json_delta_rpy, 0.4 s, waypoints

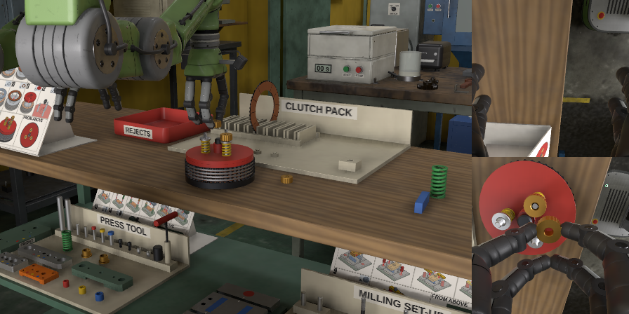R 515 -75 1037, 0 0 -100, -98 -17 0, 20, tips 18 -19 146, 18 17 146, -18 5 143, -18 -7 143. L 463 220 1037, 0 -1 -100, -100 -1 0, 126, tips 18 74 147, 18 -74 147, -18 -74 147, -18 74 147. Base. Camera -451 -799 1302, 80 54 -28, 56 -83 -2

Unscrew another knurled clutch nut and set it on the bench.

{"right": {"position": {"x": -8.2, "y": -41.6, "z": 0.0}, "rotation": {"roll": -0.3, "pitch": 0.1, "yaw": -35.3}, "grip": 0.04, "thumb": {"thumb_x": 0.0, "thumb_y": 11.5, "thumb_z": -4.3}, "index": {"index_x": 0.0, "index_y": -17.0, "index_z": -6.7}, "middle": {"middle_x": 0.0, "middle_y": -7.0, "middle_z": -3.4}, "ring": {"ring_x": 0.0, "ring_y": 7.3, "ring_z": -3.4}}, "left": {"position": {"x": 0.8, "y": 0.1, "z": 0.6}}, "base": {"forward": -0.1, "left": -0.1, "turn_left": 0.0}}
